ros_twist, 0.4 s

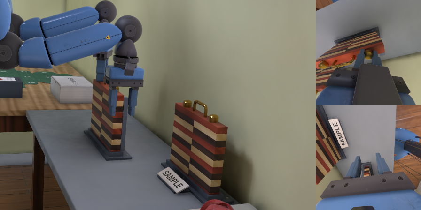R 489 -285 198, -1 0 -100, -100 0 1, 44. L 529 81 222, 0 0 -100, 46 89 0, 25. Base. Camera 85 -1489 520, 38 90 -23, 93 -37 9

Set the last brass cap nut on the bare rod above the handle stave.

right_twist: {linear: {x: 0.000, y: 0.000, z: 0.000}, angular: {x: 0.00, y: 0.00, z: 0.00}}
right_gripper: {position: 0.044}
left_twist: {linear: {x: -0.001, y: 0.002, z: 0.000}, angular: {x: 0.00, y: 0.00, z: -0.65}}
left_gripper: {position: 0.000}
cmd_vel: {linear: {x: 0.000, y: 0.000}, angular: {z: 0.000}}
